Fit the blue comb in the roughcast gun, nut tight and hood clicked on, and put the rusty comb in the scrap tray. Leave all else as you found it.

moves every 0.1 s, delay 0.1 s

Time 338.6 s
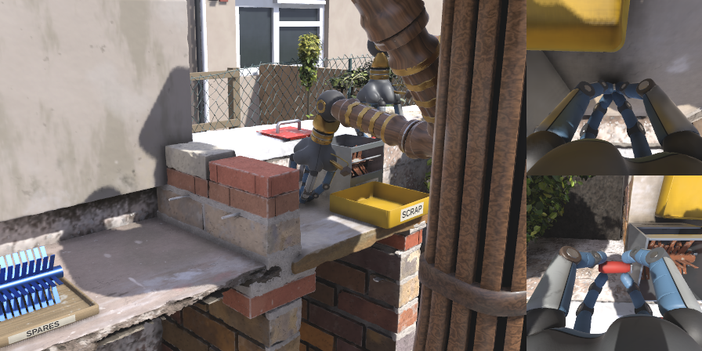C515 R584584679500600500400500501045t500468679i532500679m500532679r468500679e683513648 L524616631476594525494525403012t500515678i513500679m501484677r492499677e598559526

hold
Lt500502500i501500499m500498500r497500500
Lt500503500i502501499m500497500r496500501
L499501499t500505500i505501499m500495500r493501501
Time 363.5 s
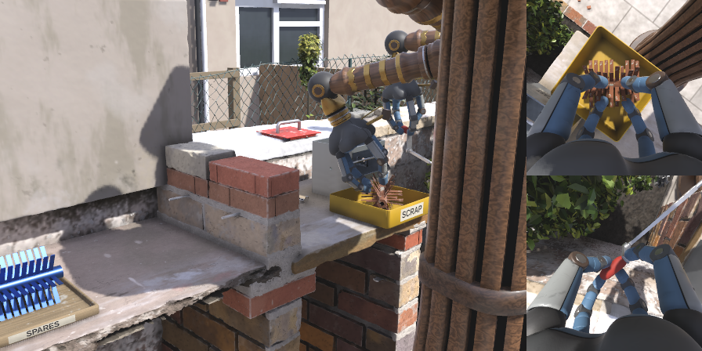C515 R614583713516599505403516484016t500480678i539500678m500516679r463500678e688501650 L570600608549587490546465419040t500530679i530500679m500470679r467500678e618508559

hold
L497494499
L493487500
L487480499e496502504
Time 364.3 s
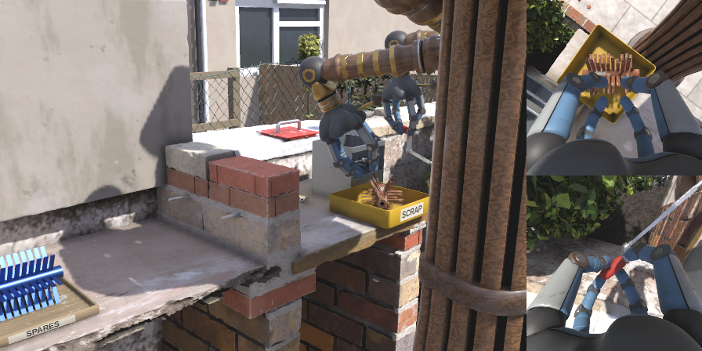C515 R614584713516599505403516484016t500480678i539500678m500516679r463500678e688501650 L560588605547588491545467417040t500530679i530500679m500470679r470500679e616507562

L463478468501505505500e494500507
L462478467501505505500e492500509
L462478467501505506500e491489514
L463479467501506506500e490469522
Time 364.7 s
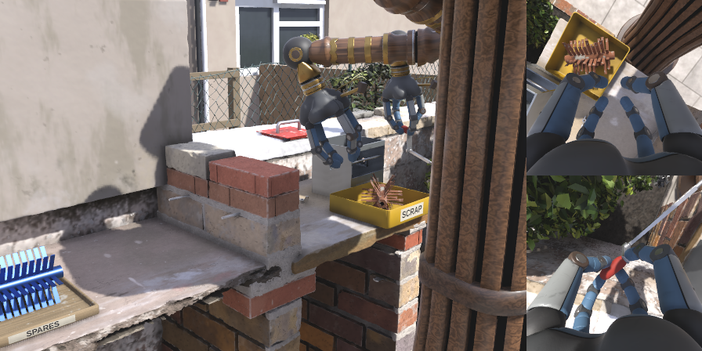C515 R614583713516599505403516484016t500480678i539500678m500516679r463500678e688501650 L543578591539592490542473413040t500530679i530500679m500470679r470500679e614505565

L463479467501506505500e487457528
L462478467501505506500e482452529
L462478467500505506500e480449528
L462479466500506506500e477457525
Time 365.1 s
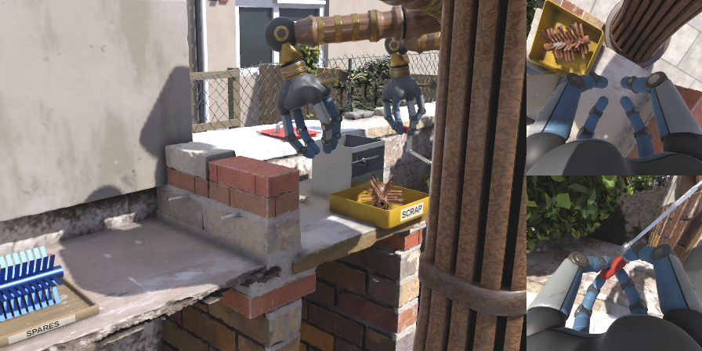C515 R614584713516599505403516484016t500480678i539500678m500516679r463500678e688501650 L527569577531595491537479409040t500530679i530500679m500470679r470500679e606484578

L462482465501506506500e476481520
L461487465501505506500e474501518
L460492465501504505500
L459496464501504504500
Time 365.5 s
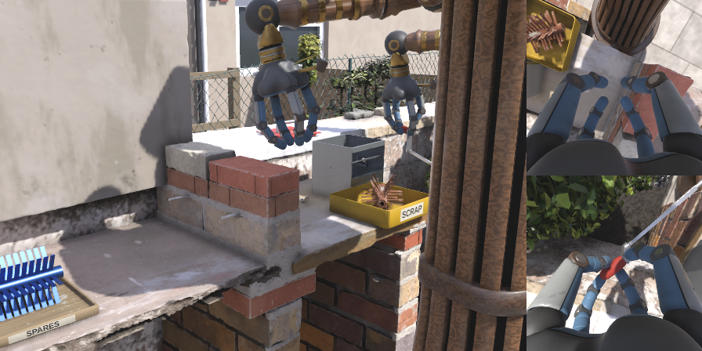C515 R614583713516599505403516484016t500480678i539500678m500516679r463500678e688501650 L510562562523597491531484406040t500530679i530500679m500470679r470500679e592481588

L458499464501504504500
L458500464502504504500
L459500464502504504500
L459500464502503504500e445515516
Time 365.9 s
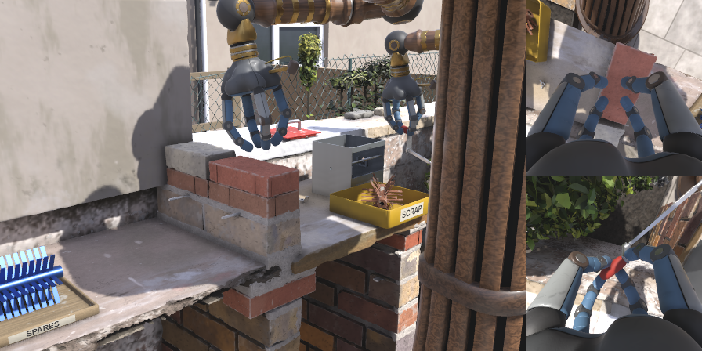C515 R614583713516599505403516484016t500480678i539500678m500516679r463500678e688501650 L493561549518598493527488404040t500530679i530500679m500470679r470500679e575487596

L461500465502503504500e443512512
L474500476501502503500e464508506
L490500490500501502500e492503501
hold
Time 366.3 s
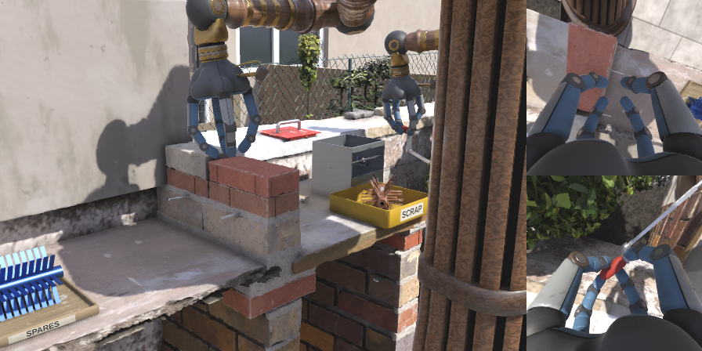C515 R614583713516599505403516484016t500480678i539500678m500516679r463500678e688501650 L478561535513599495523492403040t500530679i530500679m500470679r470500679e550492601

hold
Rt501515491i475500488m501472481r523502490
hold
hold
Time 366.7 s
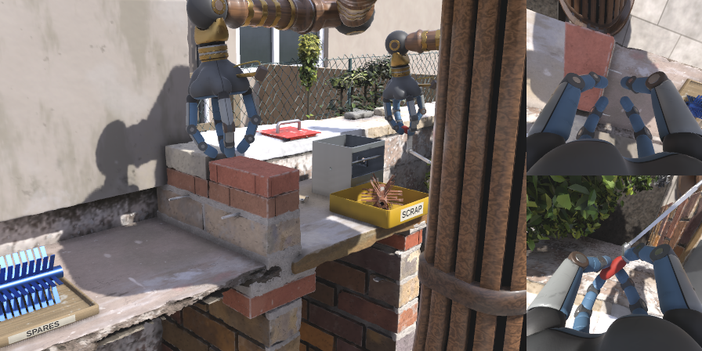C515 R614584713516599505403516484016t500480678i539499678m500516679r463500678e688501650 L478561535512599495523492403040t500530679i530500679m500470679r470500679e551492601

L498501499
hold
hold
L483499483501502501500
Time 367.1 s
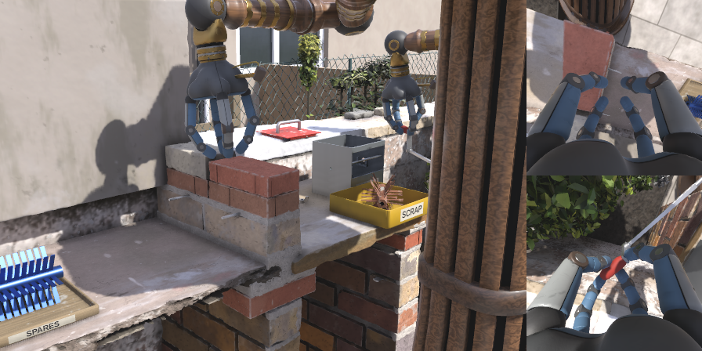C515 R614583713516599505403516484016t500480678i539499678m500516679r463500678e688501650 L477562535512599495523492403040t500530679i530500679m500470679r470500679e551492601

L465500468502503503500
L457501463503503503500
L457501464503504504500e434507495
Rt501515492i475502489r523500490 L459500464503504504500e438506492
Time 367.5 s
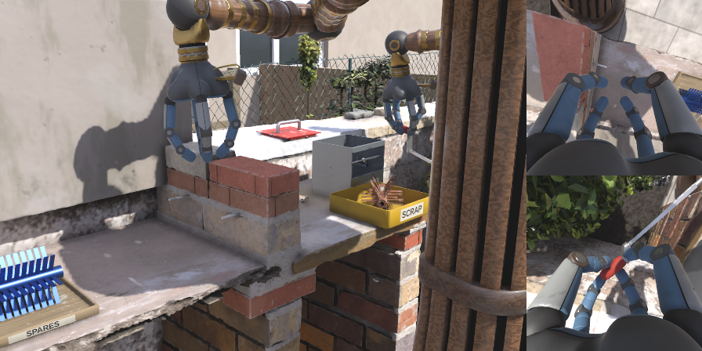C515 R614583713516599505403516484016t500480678i539499678m500516679r463500678e688501650 L462562523508600497519496402040t500530679i530500679m500470679r470500679e521496601

L460499465502503504500e440505487
L461499464502503504500e443505484
L460499464502504504500e444503480
L459500465502504505500
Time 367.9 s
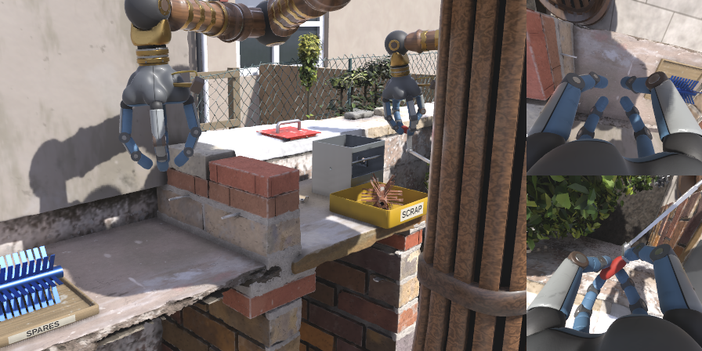C515 R614583713516599505403516484016t500480678i539500678m500516679r463500678e689501650 L447562509504600501514500401040t500530679i530500679m500470679r470500679e499498595

L459501465502503505500
L459500464502503504500e452501472
L459500464503504504500e454499471
L459500465503504505500e458497470
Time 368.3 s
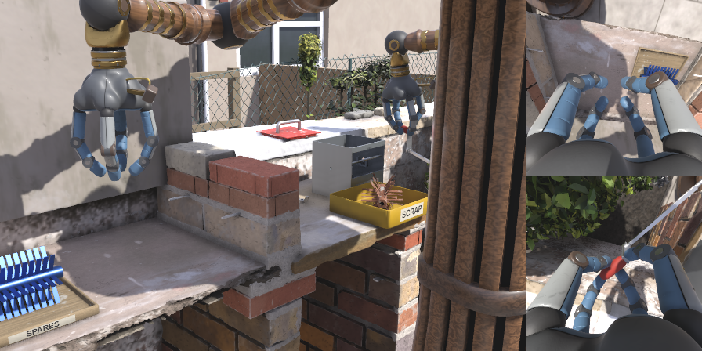C515 R614583713516599505403516484016t500480678i539500678m500516679r463500678e688501650 L428562494499600504508504400040t500530679i530500679m500470679r470500679e474499583

L460500465502503505500e462498468
L460499465502503504500e464497467
L460500466502504504500e467497466
L464504469503504505500e472499468
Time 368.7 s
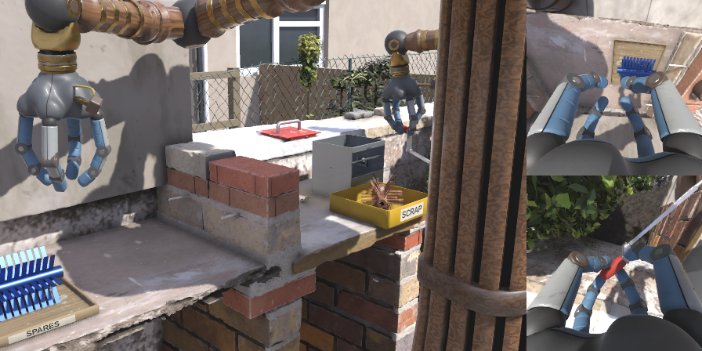C515 R614583713516599505403516484016t500480678i539500678m500516679r463500678e688501650 L408562476493599509501509400040t500530679i530500679m500470679r470500679e451497562

L471511473504503506500e477501470
L483521480507503509500e482503473
L494530487511503512500e486506476
L501532492511502512500e492518478
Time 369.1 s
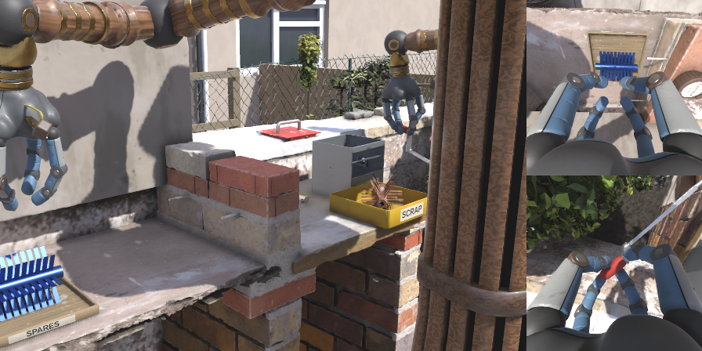C515 R614583713516599505403516484016t500480678i539500678m500516679r463500678e688501650 L397567466486598516495516401040t500530679i530500679m500470679r470500679e443497551

L504530495510502510500e502539482
L505528496509502509500e510552483
L505525497508502508500e512548484
L504521498508501507500e510536486
